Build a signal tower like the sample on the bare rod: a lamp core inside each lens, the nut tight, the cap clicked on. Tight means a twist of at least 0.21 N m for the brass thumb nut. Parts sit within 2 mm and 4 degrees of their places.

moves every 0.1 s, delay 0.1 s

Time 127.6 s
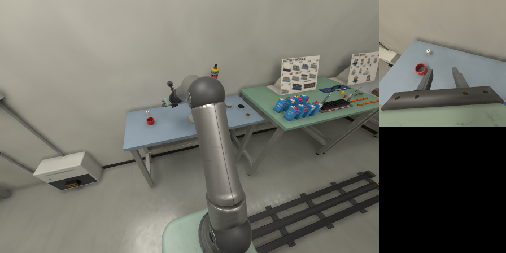C544 R456627438451565558577500564048e507547327

R458524518
R458525519501500501497
R458525519
R459525520
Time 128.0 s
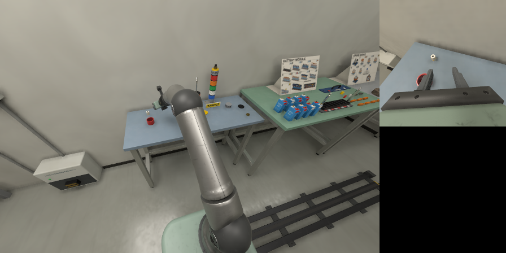C544 R435639447451565558577500564045e491565337

R460524519
R464522519
R471517515
R480512510
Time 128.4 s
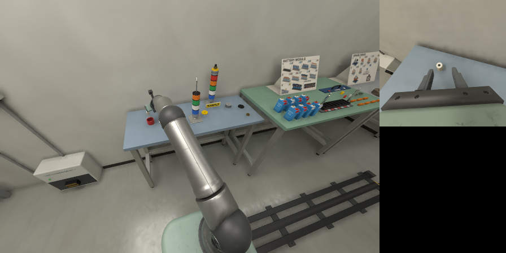C544 R420648454451565558577500564045e481580341

R491505505
R497502502501499500500
hold
hold
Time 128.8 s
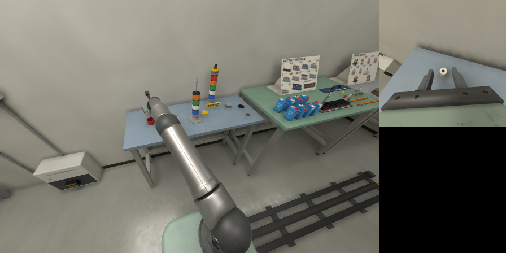C544 R414651457451564558576500565045e477589343

R497508504
R494517509
R492522511
R493518509
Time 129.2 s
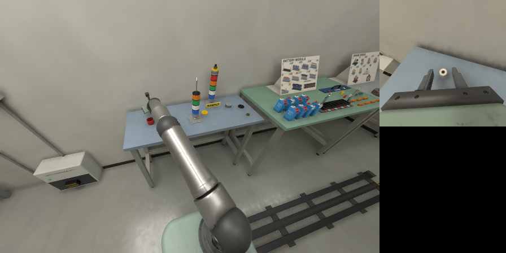C544 R413655459450565558576500565045e477594344

R496511505
hold
hold
hold
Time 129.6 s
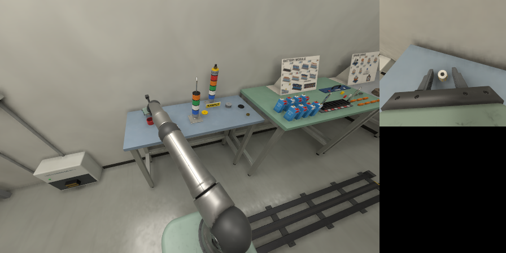C544 R411660461450564558576500565045e476604347

R500500500500500500468
hold
hold
hold
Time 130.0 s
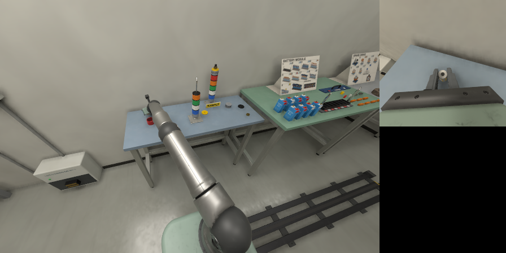C544 R411660461450564558576500565020e477603347

R500499500500500500490
R502490499500500500490
R506480499500500500490
R511472498
R517469497
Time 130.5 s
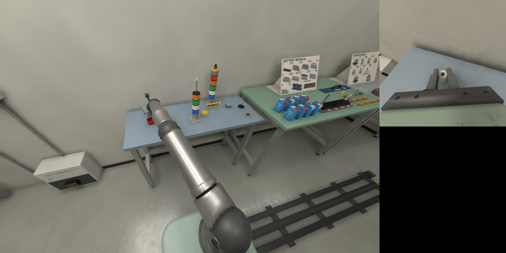C544 R412656461450564558576500565020e477599346

R521466496
R522467496
R523469496
R524469496
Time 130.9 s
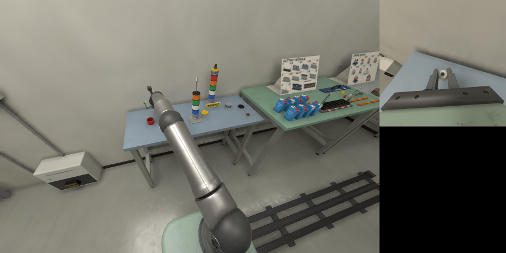C544 R421642460450564559576500565020e481584343

R526469496
R526468496
R527468495
R528469495
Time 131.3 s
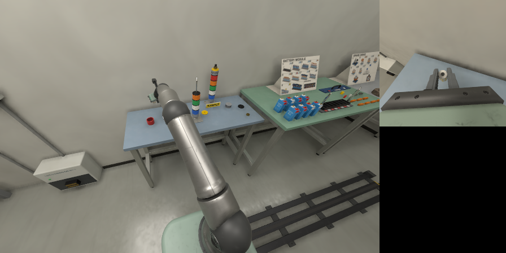C544 R432628458450564558576500565020e487570339

R528469496
R528469496
R530469495
R531468495
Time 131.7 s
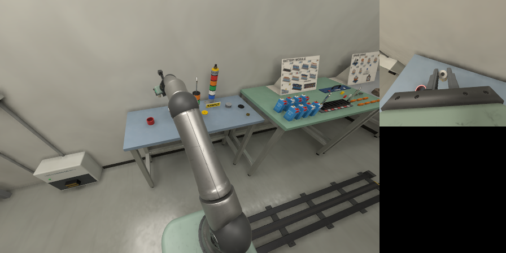C544 R444614456450564558576500565020e494560335

R532469495
R532469495
R532469495e512486490
R533469495
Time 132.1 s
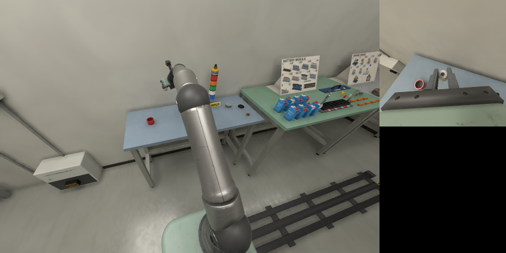C544 R458600453450564558576500565020e501552330

R534469495
R538470495500501500500
R538471495
R539472494
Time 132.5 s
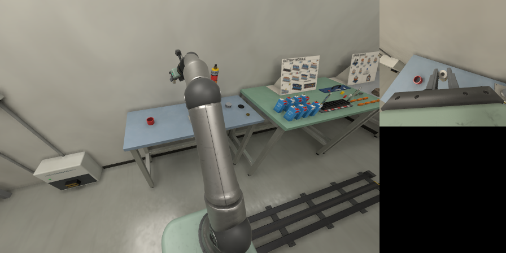C544 R473587451451564559576500565020e507546326

R542475495
R544477495
R545483495
R544487495
